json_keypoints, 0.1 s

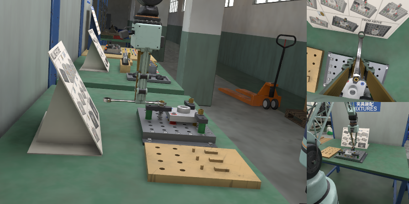R 847 120 103, -1 0 -100, 9 -100 0, 18. Camera 944 1317 351, -12 -97 -22, -99 10 10
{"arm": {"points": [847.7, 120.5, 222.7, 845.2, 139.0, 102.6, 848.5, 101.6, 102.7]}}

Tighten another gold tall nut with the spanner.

{"arm": {"points": [847.1, 109.2, 223.7, 847.0, 119.1, 103.6, 845.5, 99.1, 103.7]}}
